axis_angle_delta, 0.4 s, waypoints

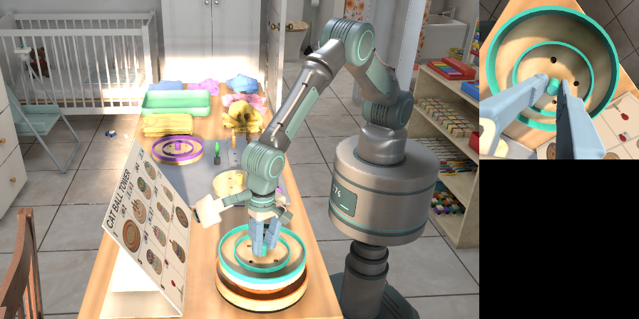R 597 276 100, 0 -1 -100, 98 20 0, 21. Base. Camera 977 1077 823, -33 -82 -47, -93 37 1

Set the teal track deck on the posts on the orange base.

position: 0.0 0.0 -0.1; rotation: 0.37 -0.92 0.09 0.3; gripper: 3.1
base: 0.0 0.0 0.0
